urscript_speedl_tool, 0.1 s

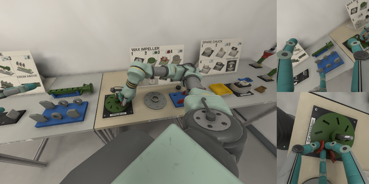R -91 455 358, -37 93 0, 9 4 100, 16, tips 0 -18 146, 13 7 145, -13 8 145. L -376 170 180, -3 40 92, 100 0 4, 142, tips 0 82 147, 71 -41 147, -71 -41 147. Base. Head -40 46. Camera 519, 0 72 70, 100 0 0

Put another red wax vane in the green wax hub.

speedl(in_tool([-0.104, 0.035, -0.129, -0.12, -0.26, 0.96]), a=5) # right
rq_move(217) # right
set_thumb([0.000, 0.000, 0.000]) # right
set_index([0.000, 0.000, 0.000]) # right
set_middle([0.000, 0.000, 0.000]) # right
speedl(in_tool([0.000, 0.000, 0.000, 0.00, 0.00, 0.00]), a=5) # left
rq_move(0) # left
set_thumb([0.000, 0.000, 0.000]) # left
set_index([0.000, 0.000, 0.000]) # left
set_middle([0.000, 0.000, 0.000]) # left
set_base([0.000, 0.000, 0.00])
set_head([0.00, 0.00])
